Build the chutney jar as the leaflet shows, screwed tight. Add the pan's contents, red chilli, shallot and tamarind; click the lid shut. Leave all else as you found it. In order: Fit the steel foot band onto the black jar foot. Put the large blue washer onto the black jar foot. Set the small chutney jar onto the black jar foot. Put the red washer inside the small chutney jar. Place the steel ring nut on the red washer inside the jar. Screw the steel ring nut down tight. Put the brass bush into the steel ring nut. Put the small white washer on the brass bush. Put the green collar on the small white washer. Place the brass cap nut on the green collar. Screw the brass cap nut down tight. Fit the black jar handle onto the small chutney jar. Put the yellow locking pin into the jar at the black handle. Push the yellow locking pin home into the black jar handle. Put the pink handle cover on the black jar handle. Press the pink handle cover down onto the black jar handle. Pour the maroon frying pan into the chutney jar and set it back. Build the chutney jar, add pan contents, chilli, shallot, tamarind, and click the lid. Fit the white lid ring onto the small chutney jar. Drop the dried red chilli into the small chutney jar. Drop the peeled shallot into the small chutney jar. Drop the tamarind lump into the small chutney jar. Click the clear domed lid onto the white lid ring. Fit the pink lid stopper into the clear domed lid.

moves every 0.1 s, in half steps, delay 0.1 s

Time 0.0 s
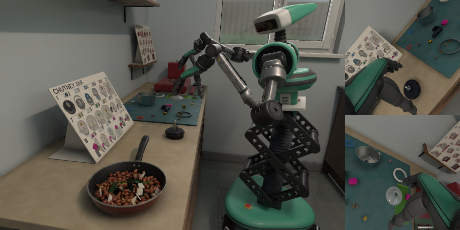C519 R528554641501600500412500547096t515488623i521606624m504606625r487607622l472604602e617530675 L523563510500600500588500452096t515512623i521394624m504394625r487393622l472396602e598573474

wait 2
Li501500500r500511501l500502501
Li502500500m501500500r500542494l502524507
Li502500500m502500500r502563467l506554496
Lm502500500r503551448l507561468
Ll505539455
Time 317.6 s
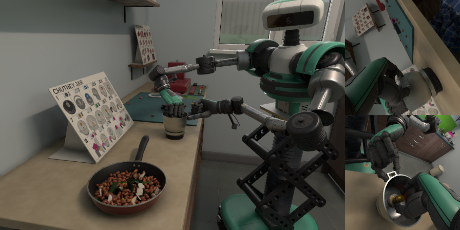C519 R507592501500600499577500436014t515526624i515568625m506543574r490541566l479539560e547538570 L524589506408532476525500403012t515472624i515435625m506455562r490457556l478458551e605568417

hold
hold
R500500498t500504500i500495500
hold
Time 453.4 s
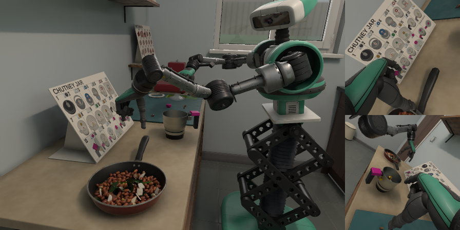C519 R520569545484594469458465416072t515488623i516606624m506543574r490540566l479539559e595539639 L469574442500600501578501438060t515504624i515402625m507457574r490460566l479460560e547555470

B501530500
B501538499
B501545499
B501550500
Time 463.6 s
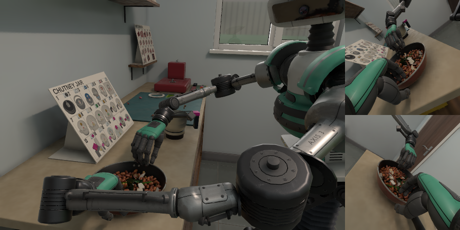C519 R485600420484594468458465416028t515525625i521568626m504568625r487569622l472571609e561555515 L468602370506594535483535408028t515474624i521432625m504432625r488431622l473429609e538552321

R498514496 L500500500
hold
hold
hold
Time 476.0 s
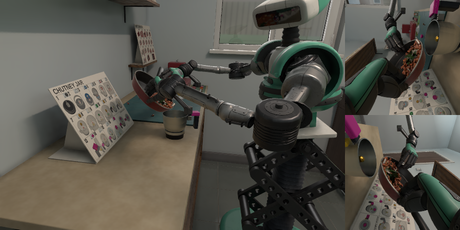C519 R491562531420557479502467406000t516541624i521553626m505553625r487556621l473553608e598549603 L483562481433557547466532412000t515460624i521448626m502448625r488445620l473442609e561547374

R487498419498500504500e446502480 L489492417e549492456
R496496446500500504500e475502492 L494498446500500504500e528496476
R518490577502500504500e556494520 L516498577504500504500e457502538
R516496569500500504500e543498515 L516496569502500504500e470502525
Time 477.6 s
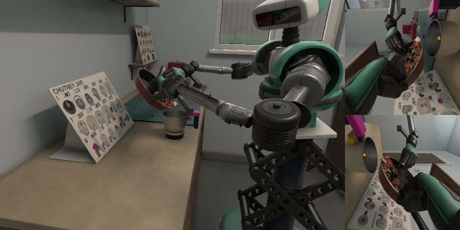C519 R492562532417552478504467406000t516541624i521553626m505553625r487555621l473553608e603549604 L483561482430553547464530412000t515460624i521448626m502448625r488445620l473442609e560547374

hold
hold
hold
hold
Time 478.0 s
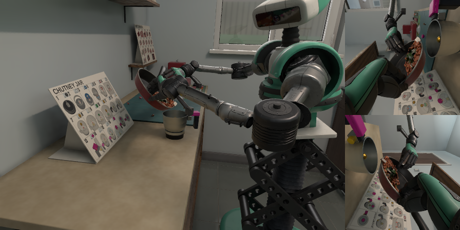C519 R492562532418552478504467406000t516541624i521553626m505553625r487555621l473553608e603549604 L483561481430553547464530412000t515460624i521448626m502448625r488445620l473442609e560547374

R470502506500498504500 L474502506500498506500
R456504508501498510500 L462506507501496510500
R518506497501498508500e521502506 L522506496501496508500e517492483
R583500485500500506500e569474531 L583500485502498506500e550468450
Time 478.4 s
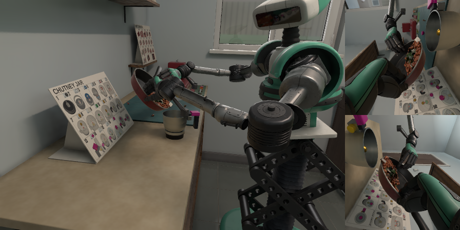C519 R487563533416549477507467406000t516541624i521553626m505553625r487556621l473553608e599552602 L479562482427550546464529411000t515460624i521448626m502448625r488445620l473442609e559549376

R534492495500500506500e521494508 L534492495502500506500e515492485
R449490510500500506500e456522478 L449492510500500506500e467524535
R476502504500500504500e489510493 L478502504500500504500e493508509
R553506490e554480522 L553506490500500504500e541476463
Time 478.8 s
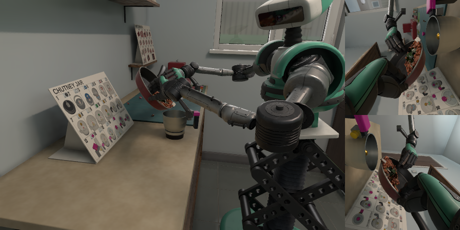C519 R489562533414546477508468406000t516541624i521553626m505553625r487555621l473553608e602552603 L481561482425547547463529412000t515460624i521448626m502448625r488445620l473442609e561549374

R528494494500502506500e519496509 L528496494e515494487
R456486508e456522478 L456488508500500506500e469526535
R484498503500500504500e489510493 L484498503500500504500e493510509
R555504489500500504500e554480522 L555506489500500504500e541476463
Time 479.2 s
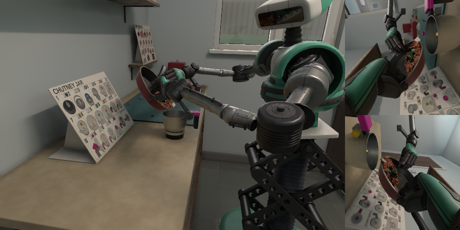C519 R490561533413543478509469405000t516541624i521553626m505553625r487556621l473553608e603553603 L482560482424544547462528412000t515460624i521448626m502448625r488445620l473442609e561549374

R524498494e519498507 L524500496e515494485
R452488508500500506500e454524478 L453490510502498506500e469526535
R484496503500500504500e490510495 L484498503502500506500e493510509
R557506489500500504500e554480522 L557506489500500504500
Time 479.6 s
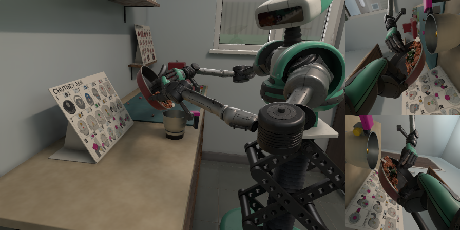C519 R490561533411541478510470405000t516541624i521553626m505553625r487556621l473553608e603553603 L482561482422541547461527412000t515460624i521448626m502448625r488445620l473442609e562550374

R526496494500500506500 L524496494
R452488508500500506500 L453490510500500506500
R484498503500500504500 L484500503502500506500
R563506487500500502500 L561506489
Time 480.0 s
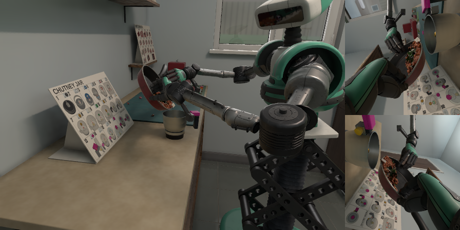C519 R490561533410538478511471405000t516541624i521553626m505553625r487556621l473553608e604555603 L483561482421539547460526412000t515460624i521448626m502448625r488446620l473442609e563550373

R557496487500502506500e544480519 L555496489500500504500
R498488498 L496490500500500506500
R468496505500500502500 L466498507
R476504504
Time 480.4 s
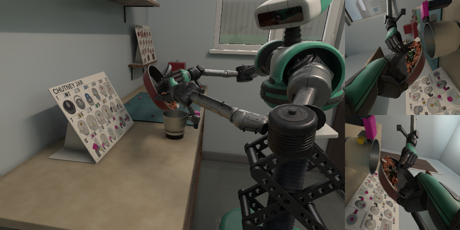C519 R496561531409536479511472405000t516541624i521553626m505553625r487556621l473553608e609553605 L489560481420536548459526412000t515460624i521448626m502448625r488446620l473442609e567550370

L494500502
hold
hold
hold
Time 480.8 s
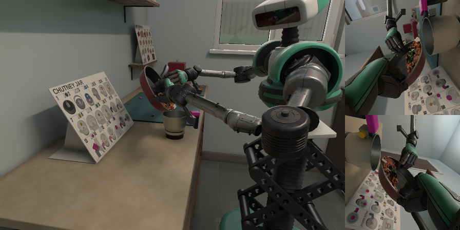C519 R494561532409536478512472405000t516541624i521553626m505553625r487555621l473553608e607554604 L486561481420537548459526412000t515460624i521448626m502448625r488446620l473442609e565551372

hold
hold
hold
hold
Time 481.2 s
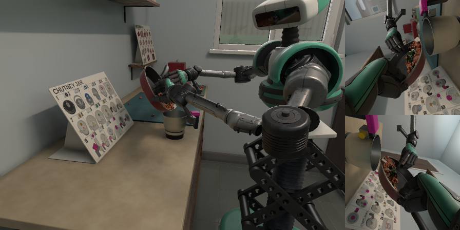C519 R494562532409536478512472405000t516541624i521553626m505553625r487555621l473553608e608554604 L486561481420537548459526412000t515460624i521448626m502448625r488446620l473442609e566551371

R472496502500500506500 L472498506500498504500
R454496506501500508500 L454498508501498508500e476520526
R522498494498500506500 L520500496501500508500e517494487
R593498480498500504500 L591498485502500506500e554464449
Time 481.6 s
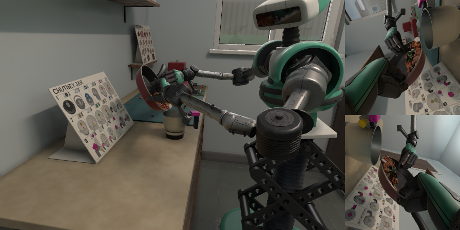C519 R489561533408533478513473405000t516541624i521553626m505553625r487556621l473553608e604557602 L481561482419534547459525412000t515460624i521448626m502448625r488446620l473442609e563553374

R537492491500500506500 L536492495e517494487
R443492509500500506500 L443494511500500504500e463536539
R474500502500500504500 L474504506500500504500e491514511
R561510487 L561508489e545472460
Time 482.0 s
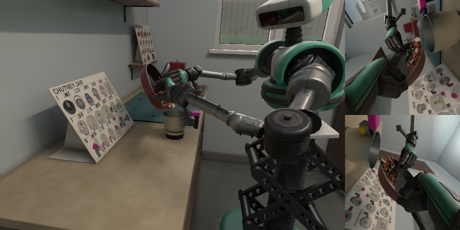C519 R491560532407530478514473405000t516541624i521553626m505553625r487556621l473553608e607558602 L484560481418531548458524412000t515460624i521448626m502448625r488446620l473442609e565553373

R530494494500500504500 L532496495500500504500e517494487
R450486508500500506500 L451488510500500506500e465534539
R482498501500500504500 L482500503500500504500e491514511
R563508487500500502500 L561508489500500502500e545472460
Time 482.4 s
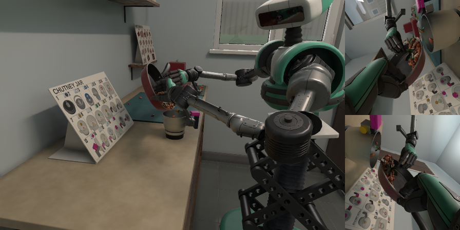C519 R492560532406528479514474404000t516541624i521553626m505553625r487556621l473553608e607558602 L484560481417529548458524413000t515460624i521448626m502448625r488446620l473442609e566554373

R528498494500500504500 L528500496500500504500e517494487
R448488508500500506500 L449490510500500506500e463532539
R484498501 L484500503500500504500e493514511
R565508487500500502500 L565506489500500502500e547474460
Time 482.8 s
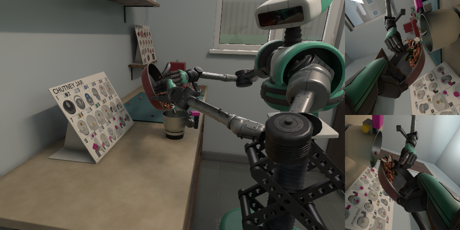C519 R492560532406525479515475404000t516541624i521553626m505553625r487556621l473553608e608560602 L484560481416526548457523413000t515460624i521448626m502448625r488446620l473442609e567555373

R530496494 L530496496e517494487
R446490506500500506500 L449492512500500506500e463532539
R478496502 L480500506
R571508486498500502500e568478523 L571506488500500502500
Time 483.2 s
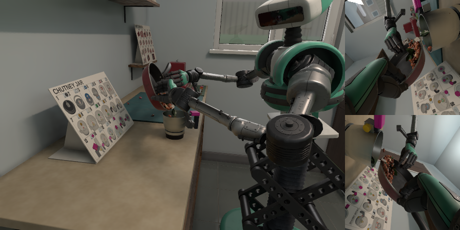C519 R492560532405523479515476404000t516541624i521553626m505553625r487556621l473553608e608560601 L485560481416524548456522413000t515460624i521448626m502448625r488446620l473442609e567557373

R571498484500500504500e554482518 L569498488500500504500
R502490496e490508495 L502490502500500506500
R464496503500500502500e469516486 L465498509
R472506502e485508493
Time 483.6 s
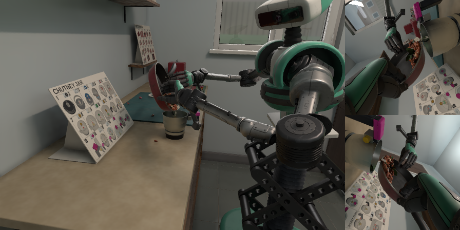C519 R499560531405521479516477404000t516541624i521553626m505553625r487556621l473553608e614559603 L491560480415522548456521413000t515460624i521448626m502448625r488446620l473442609e572555370

Re498502500
hold
Lt505464480m502509495
hold
